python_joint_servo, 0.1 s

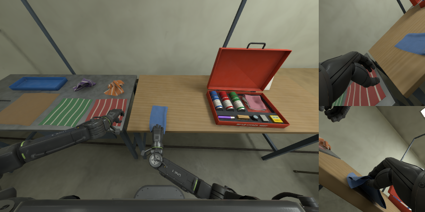R joints 6 8 -60 87 -88 -61 99, 470 23 42, 83 -2 -56, 56 -1 83, 0, tips 13 30 105, 18 42 105, 4 41 107, -10 39 102, -24 40 92. L joints 39 68 -71 122 3 -45 75, 495 229 107, 33 -6 -94, -93 17 -34, 24, tips 13 -21 105, 17 -58 105, 4 -58 105, -10 -58 102, -23 -60 92. Torso joints 769. Base. Head 0 49. Camera 130 2 636, 66 0 -75, 0 -100 0
right.servo_j([0.106, 0.143, -1.050, 1.525, -1.530, -1.061, 1.733])
right.gripper.move(0.000)
right.move_thumb(0.013, 0.030, 0.105)
right.move_index(0.018, 0.042, 0.105)
right.move_middle(0.004, 0.041, 0.107)
right.move_ring(-0.010, 0.039, 0.102)
right.move_little(-0.024, 0.040, 0.092)
left.servo_j([0.688, 1.179, -1.236, 2.136, 0.048, -0.791, 1.315])
left.gripper.move(0.024)
left.move_thumb(0.013, -0.021, 0.105)
left.move_index(0.017, -0.058, 0.105)
left.move_middle(0.004, -0.058, 0.105)
left.move_ring(-0.010, -0.058, 0.102)
left.move_little(-0.023, -0.060, 0.092)
torso.move(0.769)
base.move(0.000, 0.000, 0.000)
head.move(0.002, 0.851)

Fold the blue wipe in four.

right.servo_j([0.097, 0.119, -0.953, 1.674, -1.264, -1.000, 1.437])
right.move_thumb(0.014, 0.043, 0.101)
right.move_index(0.017, 0.035, 0.103)
right.move_middle(0.004, 0.035, 0.104)
right.move_little(-0.023, 0.040, 0.092)
left.move_middle(0.003, -0.058, 0.105)
left.move_little(-0.023, -0.059, 0.091)
head.move(0.004, 0.850)
